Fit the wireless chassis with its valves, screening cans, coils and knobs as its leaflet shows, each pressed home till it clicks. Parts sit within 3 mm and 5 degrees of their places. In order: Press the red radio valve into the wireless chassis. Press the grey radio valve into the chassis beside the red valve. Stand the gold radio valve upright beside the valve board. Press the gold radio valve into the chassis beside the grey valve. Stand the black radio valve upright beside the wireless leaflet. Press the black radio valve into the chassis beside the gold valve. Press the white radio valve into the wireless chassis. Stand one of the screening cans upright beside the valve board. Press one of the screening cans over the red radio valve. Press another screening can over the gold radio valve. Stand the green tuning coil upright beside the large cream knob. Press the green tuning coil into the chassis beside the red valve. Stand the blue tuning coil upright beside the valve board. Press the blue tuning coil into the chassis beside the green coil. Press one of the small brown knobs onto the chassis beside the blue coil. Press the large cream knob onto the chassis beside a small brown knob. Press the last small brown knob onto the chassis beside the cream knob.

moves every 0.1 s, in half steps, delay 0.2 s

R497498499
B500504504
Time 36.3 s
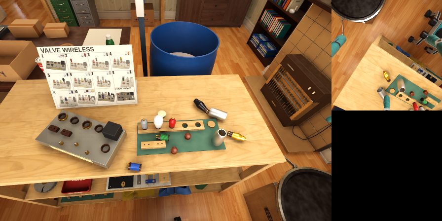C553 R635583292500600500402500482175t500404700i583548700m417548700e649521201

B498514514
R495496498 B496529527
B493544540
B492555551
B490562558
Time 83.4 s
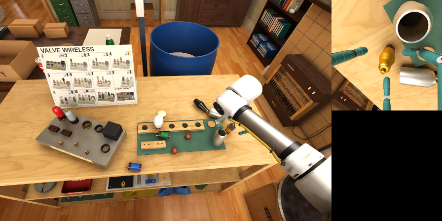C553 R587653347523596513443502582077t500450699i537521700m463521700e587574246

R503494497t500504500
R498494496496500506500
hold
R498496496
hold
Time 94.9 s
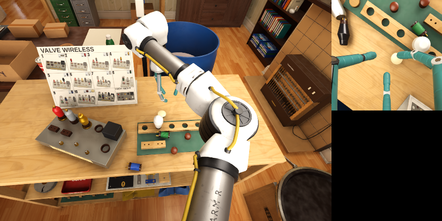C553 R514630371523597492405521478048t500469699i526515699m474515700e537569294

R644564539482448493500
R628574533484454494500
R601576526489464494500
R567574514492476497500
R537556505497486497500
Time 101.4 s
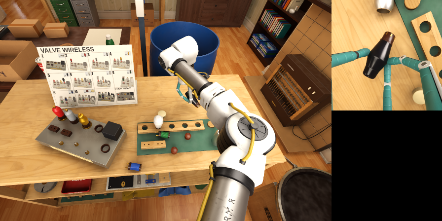C553 R536648381519598506424519437025t500455699i504504698m495505698e548577289

R342474449556500554500
R340484450556500554500m515484491
R339492451557500556500
R342500454555498555500
R351510454552496554500i484483490
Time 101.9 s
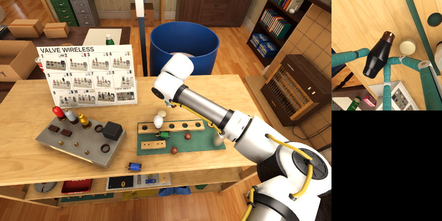C553 R506642375489590543418516445025t500454699i505503698m495504698e569578273

R359518457548496549500
R371528460543496544500
R381538463539494540500
R400546467532494534500
R427554473522494525500i485484491m514484492
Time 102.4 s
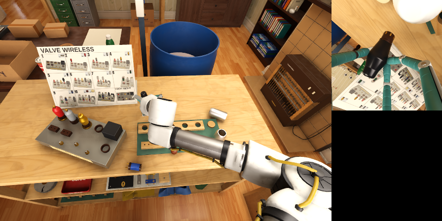C553 R477643371465563569414508449025t500454699i505502698m495503698e575582266

R454546481514496516500
hold
R490510493504498505500
hold
hold
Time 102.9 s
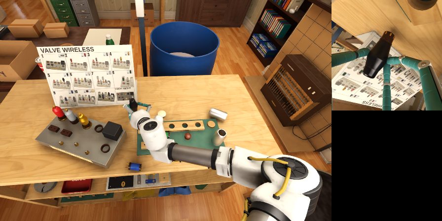C553 R465651367455548575415503448025t500454699i505502698m495503698e572588269

R499496498
Rt500522496i486483491m513484492
R498502496501500502500
R498514496501500506500
R498520496501500508500
R498516496
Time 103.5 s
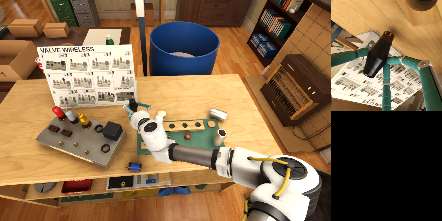C553 R465651367455547575415502447026t500453699i505502698m495503698e572588269

Ri486484492m512484493
hold
hold
hold
Ri488484492m511484492
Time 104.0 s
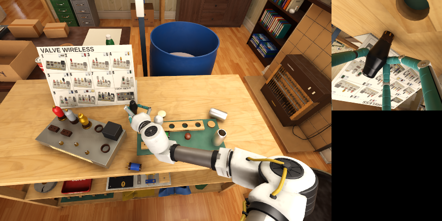C553 R464654367453545576415500447026t500453699i505501698m495502698e571589269

hold
R500496500
R501496502
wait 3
R499498498t500521497i488488493m511488494
R499500498t500509499i495493497m504494497
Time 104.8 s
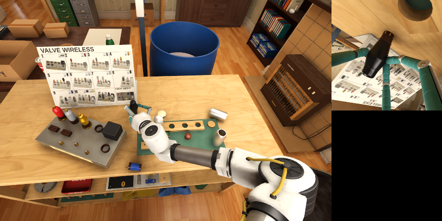C553 R465654368453545576415500447026t500453699i505501698m495502698e571589269

Rt500499500i501500500m499500500
Rt500499500i501500500m499500500
Rt500499500i502501500m499501500
Rt500499500i503501500m499501500
Rt500497500i504502500m497501500
R499494498497500499500t500491500i514508500m485508500
R500486504488500492500t500486501i522514501m476514501
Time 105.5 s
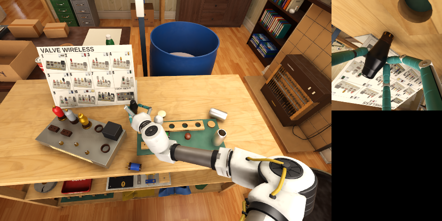C553 R465654368453545576415500447032t500450699i507503698m492504698e571590269

R500478511477500486500t500484501i529518501m470518501e492476512
R501474513466500478500i525516501m476515501e484466522
R500478511458500475500t500496500
R501482508451500469500t500501500
R499484507445500465500t500503500
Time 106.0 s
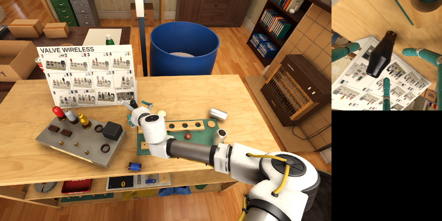C553 R465653370456555571415499448091t500432700i537521700m461522700e570587270

R497484508437500460500t500504500
R495482509431498456500t500504500
R495482509428498455500t500504500
R493482510431498456500t500504500
R493482510437498460500t500505500
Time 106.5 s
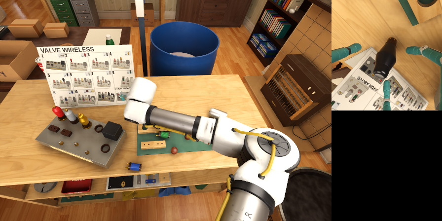C553 R468652372475587542415500448098t500436700i544526700m455526700e559580281

R495486509443500464500t500505500
R496488506454500470500t500505500e363480551
R497490503470500481500t500504500e403486532
Rt500504500
Rt500504500
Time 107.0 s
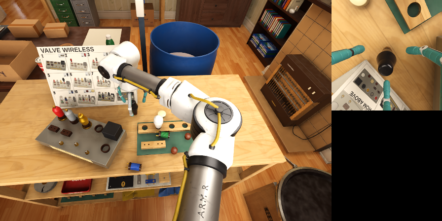C553 R468651372497600504415500447093t500444700i544526700m455526700e532573296

hold
Rt500502500
hold
Rt500504500i497498500m503498500
R501498497500502500500t500509500i492495500m508495500
Rt500512500i490494500m510494500
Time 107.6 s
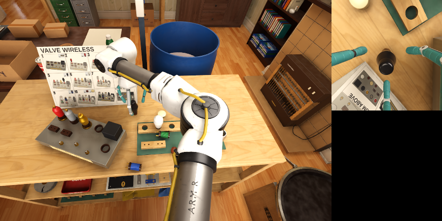C553 R469650372500600500415500447090t500448700i544526700m455526700e526572298

Rt500512500i490494500m510494500
Rt500512500i489494500m511494500
Rt500512500i489494500m511494500
Rt500512500i489494500m511494500
Rt500513500i489493500m511494500
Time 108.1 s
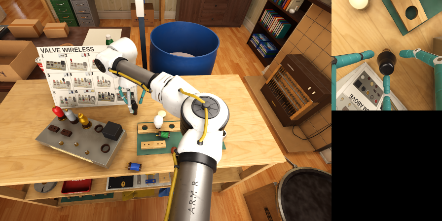C553 R469651372500600500415500448055t500466700i529517700m470517700e526572298

Rt500507500i494496500m506496500
Rt500507498i490494497m510494497
Rt500515495i480488492m520488492
Rt500522491i471483487m529483487
Ri472484488m528484488
hold
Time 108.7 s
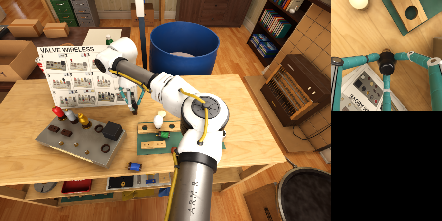C553 R469651372500600500415500448034t500477699i520512700m479512700e526572298

R500490496t500520494
R498470496
R494442492
R484410483502502499500
R468386468502506499500e493454499
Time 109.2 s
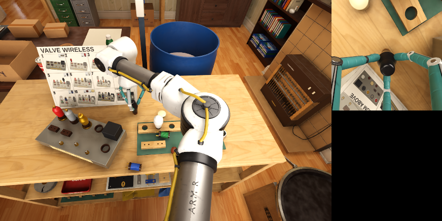C553 R469649372500600500415500448033t500478698i520512700m479512700e526572298

R448376446500510500500
R426380426500512500500
R406400406500514500500
R392424392499516498500e471462499
R385458387499520498500e466470502
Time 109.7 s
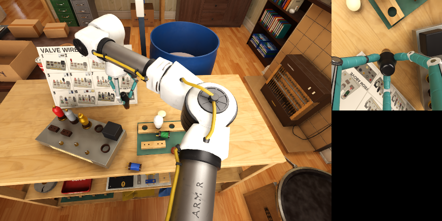C553 R460628364500600500412500452033t500478698i520512700m479512700e525563298

R385492387497520499500
R399528400498518501500
R422556421498512501500
R451568447498508501500
R472562471
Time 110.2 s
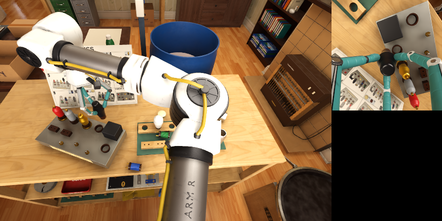C553 R439624344501600501407501463033t500478698i520512700m479512700e519558298

R486542484t500519494i472485488m528483488
hold
hold
hold
hold
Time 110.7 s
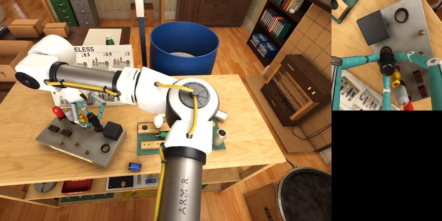C553 R434634339500600500406500465033t500478698i520512699m479512700e517562299

R503498501501500506500
R505500502500500511500
R505504502
R504506500
R499508498
R497510497
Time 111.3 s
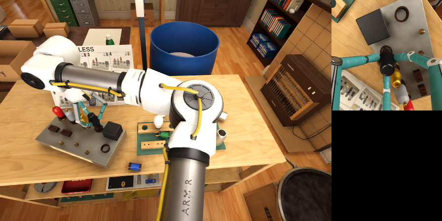C553 R434634340496600500406497466033t500478698i520512699m479512700e520564299

R498516496
R498520496
R500524496e504510500
R499524498e504510500
R501526497e504510500
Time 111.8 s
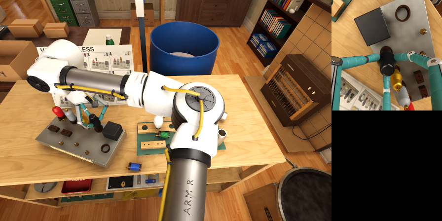C553 R434637340496600500406496465033t500478698i520512699m479512700e520565299

R499532498e503514501
R499532498t500520494i474484490m528484489e503514501
Re503514501
hold
R500530500497500499500
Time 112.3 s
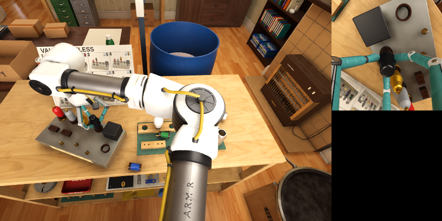C553 R434639340495600501406495465034t500477698i520512698m479512699e520565299

hold
hold
R501516497
R501502497
R501494497
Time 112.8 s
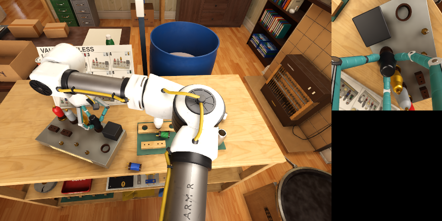C553 R434639340495600501406495466034t500478698i520512698m479512699e520566299

R501490497
R500494496
R500500496
R500502496
hold
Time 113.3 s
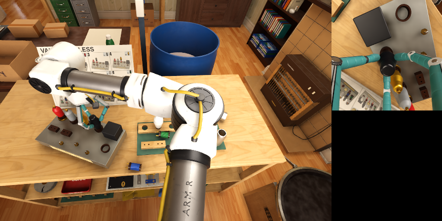C553 R434638340495600499406495466034t500478698i520512699m479512699e520565299

hold
Rt500515496i479488493m521488493
Rt500505499i493496498m507496498
Rt500499500i501500500m499500500
Rt500499500i501500500m499500500
Rt500498500i502501500m499501500
Rt500498500i502501500m499501500
Rt500494500i505503500m495503500
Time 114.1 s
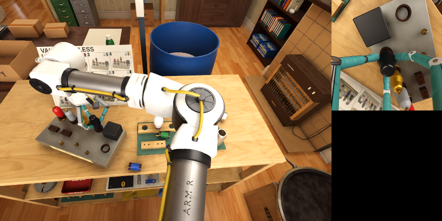C553 R434638340495600500406495466038t500476698i522513699m477514699e521565299

Rt500487501i510505500m489506500
Rt500487501i511506500m488506500
Rt500490501m492504500
hold
hold
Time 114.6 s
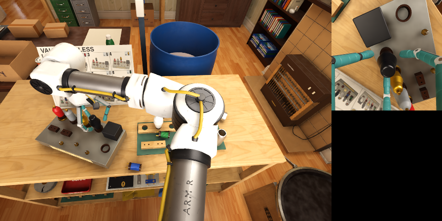C553 R435639340495600500406495466064t500462699i533519699m466520699e521566299

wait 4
R498494496
R498476496
R501452497
R513432499
R533424501
R570428506e551474482
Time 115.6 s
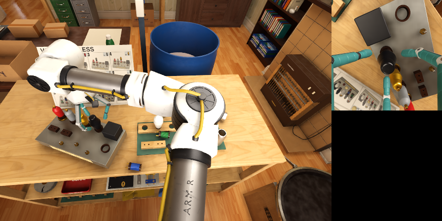C553 R435635340495600500406495466068t500459699i535520699m464521699e521565299

R609438514501500497500
R639456518
R657472520500500496500
R667488523
R670500524500500496500e605522452
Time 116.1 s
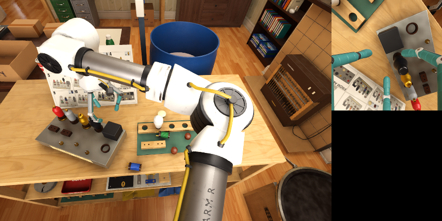C553 R452623342496600500406496466068t500459699i535520699m464521699e531561295

R671516521500500496500
R666530519500500496500
R652546518500500496500
R632558516500500496500
R594564511
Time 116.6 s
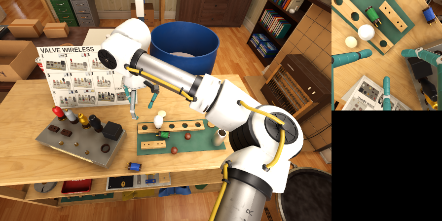C553 R485626347498600500406498465068t500459699i535520699m464521699e552565286

R560560507
R529542501501500497500
R511522500
hold
hold
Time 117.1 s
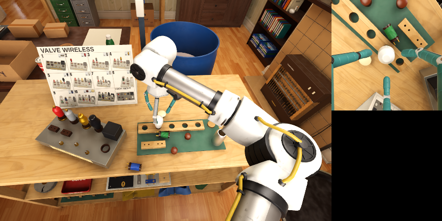C553 R500637349499600500406499465068t500459699i535520699m464521699e561572280

hold
hold
R498512496t500505500i496497500m504498500
R498526496
R498542496m504498500
R498546496t500504500i496498500m504497500e501508502
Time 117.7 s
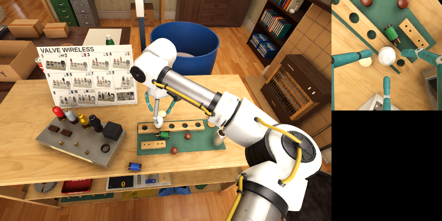C553 R501638349500600500406500465064t500462699i533519699m466520699e561572279

R500542496t500504500m504497500e502504499
R500532496t500504500i497498500m504497500
R498518496t500504500i497498500m505498500
R498508496t500504500i497498500m505498500
Rt500504500i497498500m505498500
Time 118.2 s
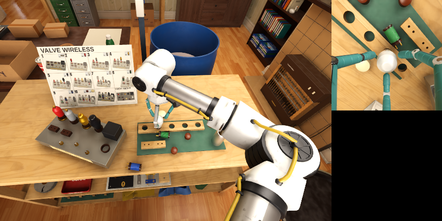C553 R501647349500600500406500465051t500468699i528516699m472516700e562573279

Rt500504500i497498500m504497500
Rt500504500i497498500m504497500
Rt500504500i497498500m500499500
Rt500499500i501500500
R499494498t500507498i491495498m511493497
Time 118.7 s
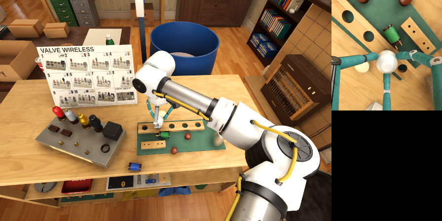C553 R501647349500600500406500465041t500473699i524514699m477513700e562573279

R498474496t500516495i481489494m523487492
R496448495t500523493i472484490m529483489
R481416487
R462394473m528483489
R429388453t500520494
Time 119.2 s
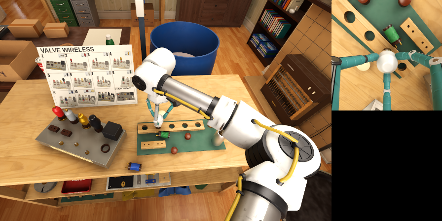C553 R501645349500600500406500465037t500475698i523513699m479513699e562573279

R399396435e466462522
R375414419
R361432412
R354452407
R352468406e429464538
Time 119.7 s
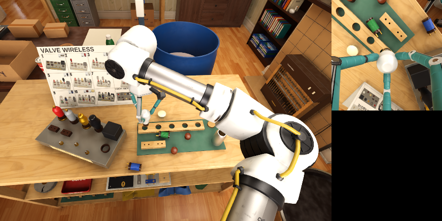C553 R484625339500600501406500465037t500476698i522513699m479513699e557567282

R352488406
R358506410
R380530421
R407548438498500501500
R443560460i473486490
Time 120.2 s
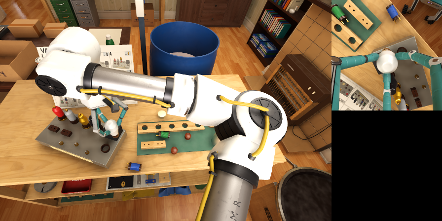C553 R456621322500600501406501466037t500476698i522513699m479513699e543560290

R471562478
R489546490e497514503
hold
hold
hold
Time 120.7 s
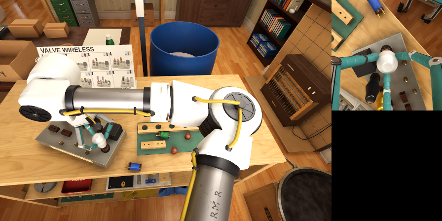C553 R446632316500600500406500466037t500476698i522513699m479513699e535562294

hold
hold
R500502500498500501500
R503504503496500502500
R503510503
R501514502
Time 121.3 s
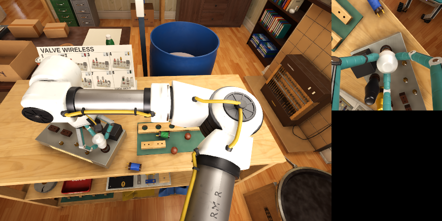C553 R446632316500600500406500465037t500476698i522513699m479513699e535562294

R499518498
R498522496
R498524496
R499524498
R499526498
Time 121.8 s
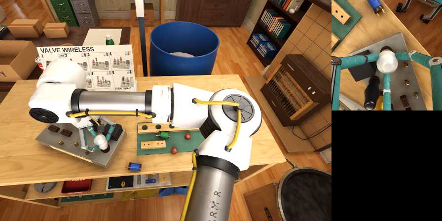C553 R447636317499600498406499465037t500476698i522513699m479513699e536564294

R499534498498500501500
hold
hold
R499530498
hold
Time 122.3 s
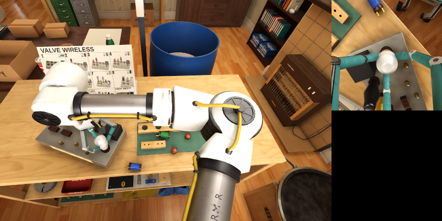C553 R447637317498600499406498466037t500475698i523512698m479512699e536565294

hold
R499516498
R499504498
R499494498
R501490497
R500496496
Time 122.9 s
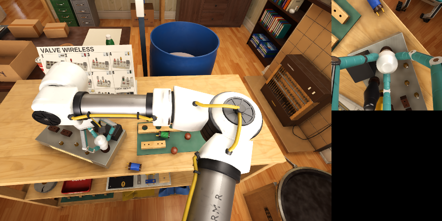C553 R447637317499600498406498466037t500475698i523512698m479512699e536565294

R500502496
hold
hold
hold
Rt500510497i486492496m514491495
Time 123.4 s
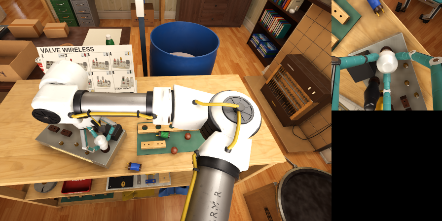C553 R447637317499600498406498466037t500476698i522513698m479513699e536565294

Rt500501500i500500501m500500501
Rt500499500i501500500m499500500
Rt500499500i501501500m499501500
Rt500498500i501501500m499501500
Rt500498500i502501500m498501500
R498500496t500493501i505503500m493504500
Rm494503500
hold
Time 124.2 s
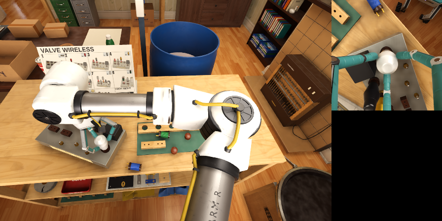C553 R447637317499600498406498465043t500472698i525514699m476514700e536565294

hold
Ri500501501
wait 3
R499486498
R499464498
R507444501e502476495
R520434506499496498500
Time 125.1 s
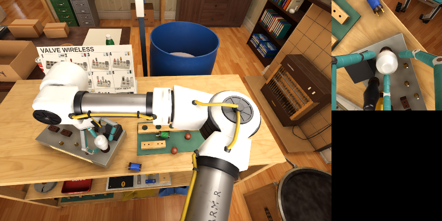C553 R447637317499600498406498465056t500466699i530518700m470517700e536565294

R549438518497492493500
R582448532495484489500
R614462546493478484500
R636472556492474482500e552504475
R652482562489472481500
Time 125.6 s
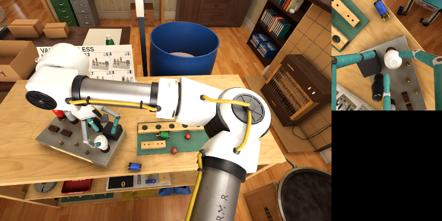C553 R451628318500600497407499463056t500466699i530518700m470517700e539561292

R657490564489470479500
R660498565487470480500
R660504565486470478500
R660508565487470480500e530516485
R660512565487470480500
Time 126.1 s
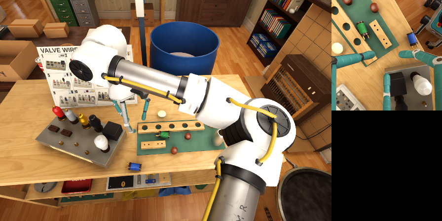C553 R482623331514599491417507445056t500466699i530518700m470517700e548563288

R660514565485470480500
R659518563485472480500
R659524563482472479500
R659528563482472479500e497516503
R657534564483472481500e492514508
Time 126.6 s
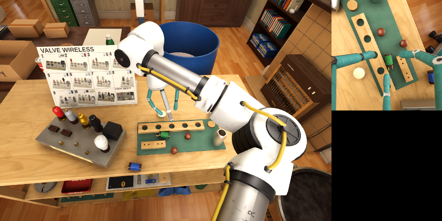C553 R514626344528595485430509429056t500466699i530518700m470517700e553567285

R656538562483472481500e485512511
R654546563481472482500
R652556562481472482500
R641566558482474484500
R625576552485478485500
